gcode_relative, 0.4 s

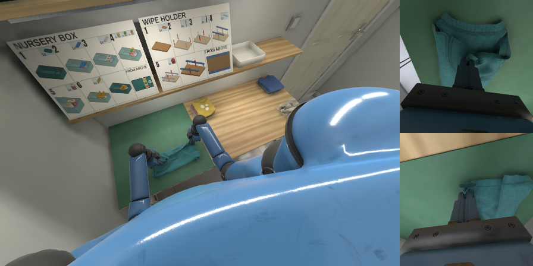R 476 -137 31, 1 27 -96, -100 1 -1, 4. L 416 101 42, -7 -21 -98, 100 0 -7, 4. Base. Camera 91 -27 856, 45 -20 -87, -41 -91 0

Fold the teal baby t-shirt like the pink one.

T1 G91 G1 X-1.3 Y0.0 Z-1.9 A0.0 B0.4 C0.0 S5.8
T2 G91 G1 X-4.1 Y-0.2 Z-5.9 A-0.1 B0.6 C0.0 S5.4
